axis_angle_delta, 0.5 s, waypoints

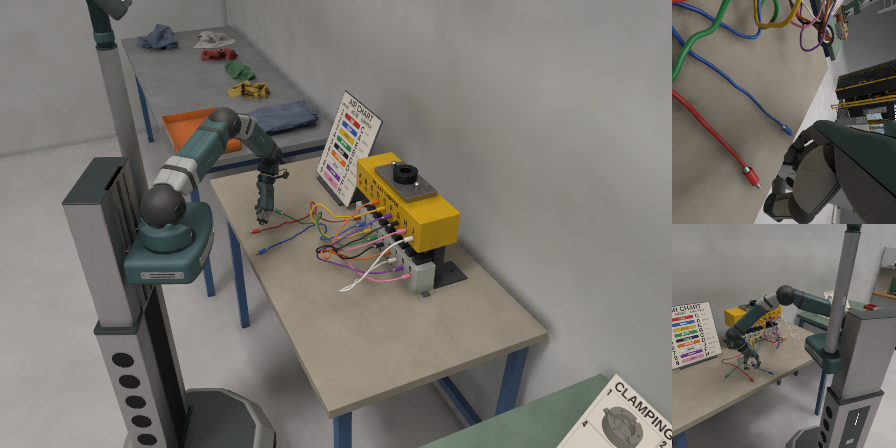R 231 455 885, -48 3 -88, 26 -95 -18, 15, tips 17 26 106, 17 68 108, 6 43 74. Base. Camera 516 -1315 2060, 0 83 -56, 100 0 -1

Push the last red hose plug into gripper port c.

position: -1.5 0.7 -6.1; rotation: -0.92 0.37 0.16 12.3; gripper: 1.5; thumb: 0.0 -0.1 0.0; index: -0.1 0.1 0.0; middle: 0.0 0.0 0.0
base: 0.0 0.0 0.0
